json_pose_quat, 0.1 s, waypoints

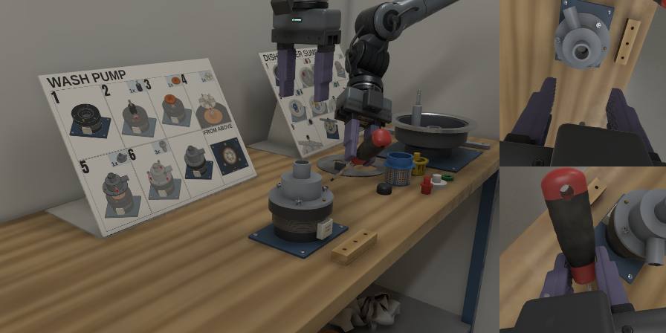R 380 -89 123, -30 60 -74, 65 70 30, 27. L 417 48 253, 0 0 -100, -100 0 0, 55. Base. Camera -4 689 374, 61 -73 -31, -77 -64 0
{"right": {"position": [0.380, -0.089, 0.123], "rotation": [0.254, -0.295, -0.885, -0.255], "gripper": 0.027}, "left": {"position": [0.417, 0.048, 0.253], "rotation": [0.000, 0.706, -0.708, 0.001], "gripper": 0.055}, "base": [0.000, 0.000, 0.000]}

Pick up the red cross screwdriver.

{"right": {"position": [0.387, -0.092, 0.149], "rotation": [0.330, -0.367, -0.804, -0.331], "gripper": 0.000}, "left": {"position": [0.417, 0.048, 0.254], "rotation": [0.000, 0.702, -0.712, 0.000]}, "base": [0.000, 0.000, 0.001]}
